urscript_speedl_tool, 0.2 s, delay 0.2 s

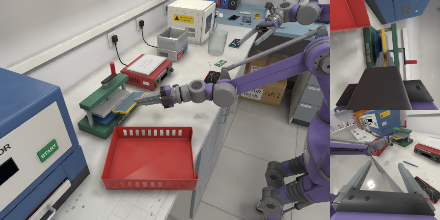R 365 396 975, -75 37 -54, -45 31 84, 80. L -109 548 746, -98 22 3, -21 -97 11, 8. Camera 670, 0 62 78, 100 0 0

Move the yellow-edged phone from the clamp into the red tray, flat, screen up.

speedl(in_tool([0.000, 0.000, 0.000, 0.00, 0.00, 0.00]), a=5) # right
rq_move(0) # right
speedl(in_tool([-0.001, 0.002, -0.001, 0.00, 0.00, 0.00]), a=5) # left
rq_move(255) # left
